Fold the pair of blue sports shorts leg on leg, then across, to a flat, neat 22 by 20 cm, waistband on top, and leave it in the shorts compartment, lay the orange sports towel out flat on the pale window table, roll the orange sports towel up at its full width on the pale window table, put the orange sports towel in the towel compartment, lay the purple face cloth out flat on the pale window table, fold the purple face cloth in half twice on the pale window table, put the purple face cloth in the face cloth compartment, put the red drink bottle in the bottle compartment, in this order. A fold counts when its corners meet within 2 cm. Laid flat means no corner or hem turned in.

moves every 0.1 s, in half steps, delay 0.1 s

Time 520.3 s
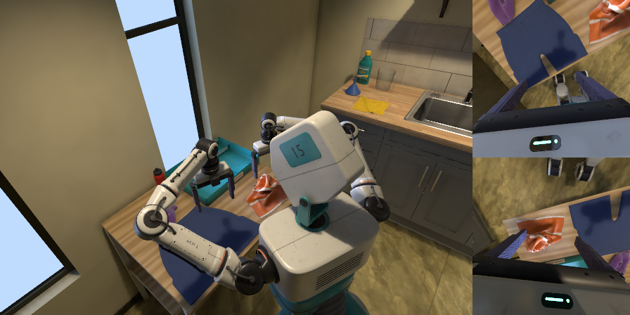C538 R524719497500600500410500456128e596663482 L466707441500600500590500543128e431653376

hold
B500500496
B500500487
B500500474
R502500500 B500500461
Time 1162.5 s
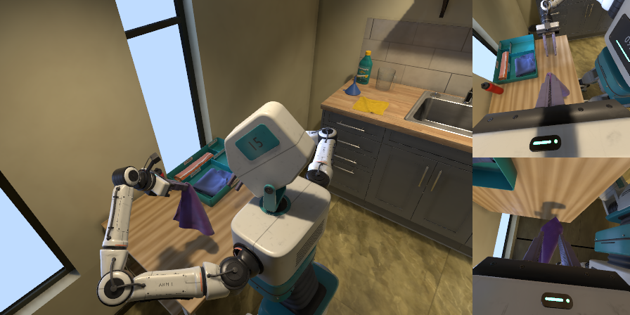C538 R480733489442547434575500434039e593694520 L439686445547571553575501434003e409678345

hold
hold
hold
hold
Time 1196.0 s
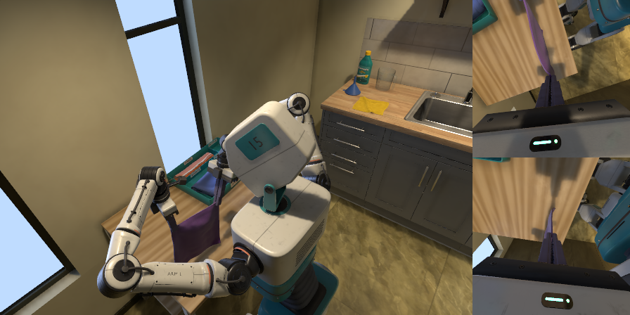C538 R465720453476593471577500436003e550633494 L429710415506600504560500420003e420654339

R507472497523504481500 L509518488511474488500
R505474497521502482500 L509518490509476490500
R502484499513502489500 L506510493505484495500
R502496500
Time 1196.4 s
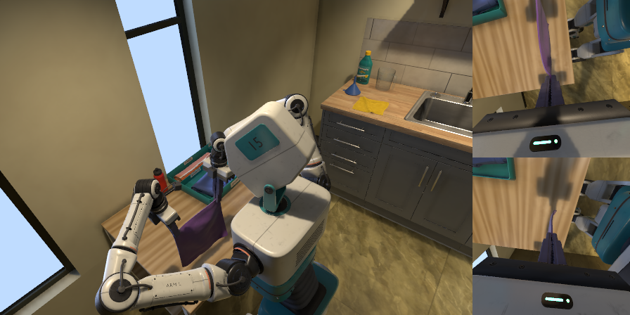C538 R466714452488598486575500434003e545627481 L431714412512599513574500433003e419660331

hold
hold
hold
hold
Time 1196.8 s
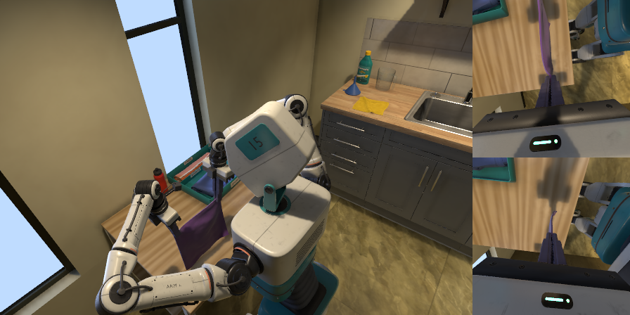C538 R467714453489598487575500434003e544626479 L431714412512598513575500434003e420661330

hold
hold
hold
hold
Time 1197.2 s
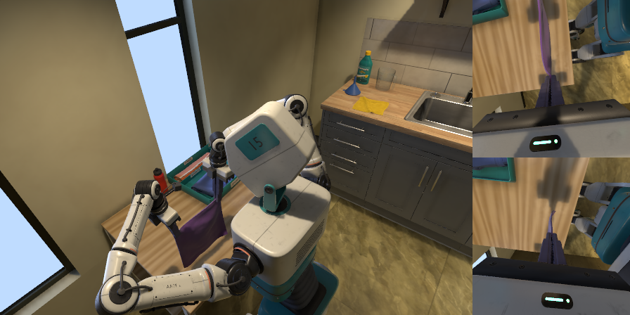C538 R467714453489598487575500434003e544626479 L431714412512598513575500434003e419661330

hold
hold
hold
hold
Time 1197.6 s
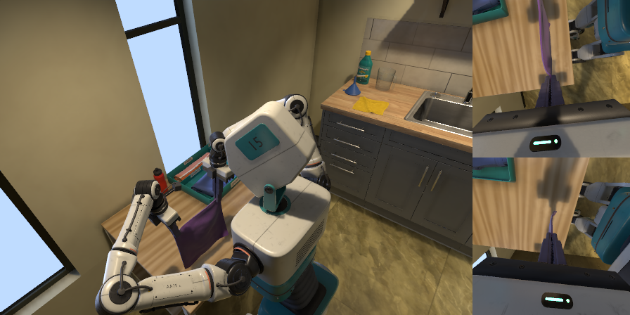C538 R467714453489598487575500434003e544626479 L431714412512598513575500434003e419661330

hold
hold
hold
hold
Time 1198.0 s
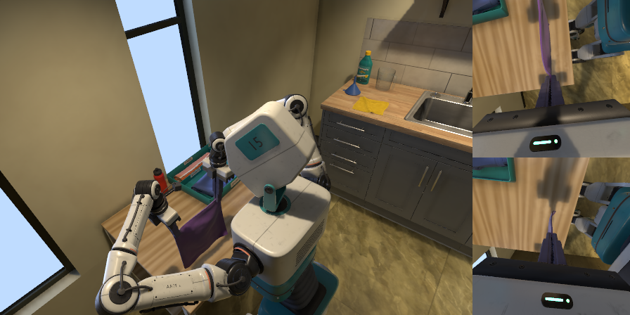C538 R467714453489598487575500434003e544626479 L431714412512598513575500434003e419661330

hold
hold
hold
hold
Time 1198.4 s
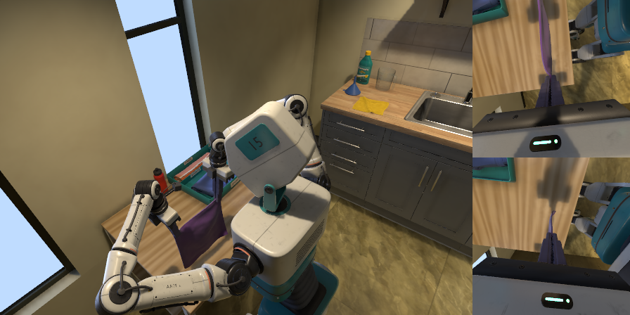C538 R467714453489598487575500434003e544626479 L431714412512598513575500434003e419661330

hold
hold
hold
hold
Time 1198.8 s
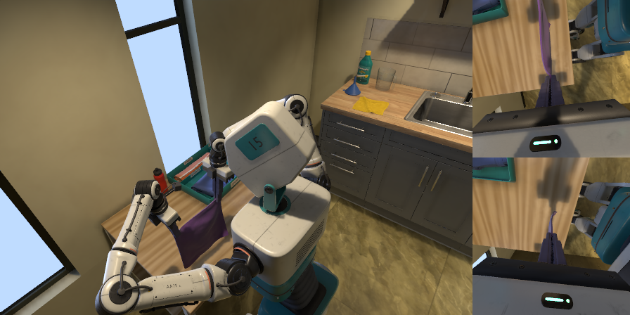C538 R467714453489598487575500434003e544626479 L431714412512598513575500434003e419661330

hold
hold
hold
hold
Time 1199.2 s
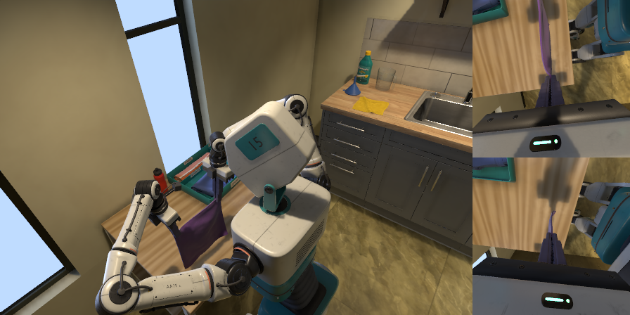C538 R467714453489598487575500434003e544626479 L431714412512598513575500434003e419661330

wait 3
R497518505501500502500 L496520501502500500500e501502494
R494538509 L491540504503500503500
R491542510503500505500 L486544507
R487538513 L486540509503498503500
